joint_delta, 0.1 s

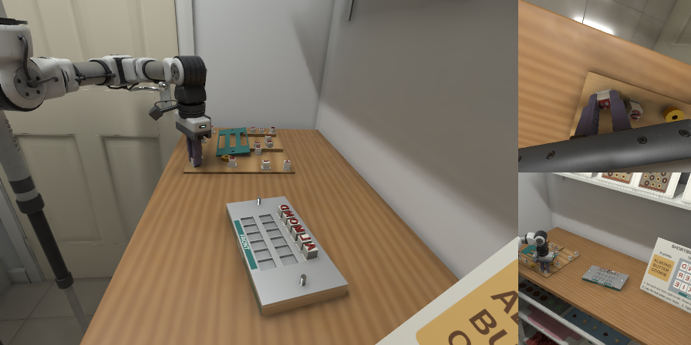R joints -71 87 85 133 89 96 95, 591 30 28, 1 1 -100, -38 92 0, 17. Torso joints 628. Base. Camera 571 -640 329, 26 85 -45, 96 -26 5

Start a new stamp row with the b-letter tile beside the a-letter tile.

R509519464493462514495483 B500500500
